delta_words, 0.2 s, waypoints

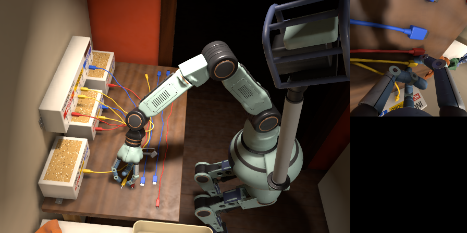R -108 1118 668, -16 86 -49, -27 -51 -81, 31, tips 0 28 102, 18 10 146, -18 10 146. Base. Camera 1129, 5 74 67, 100 -7 0

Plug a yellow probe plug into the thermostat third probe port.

R right 2 away 2 tipaway 0 open 1t500500499i500501500m500500500 B500500500
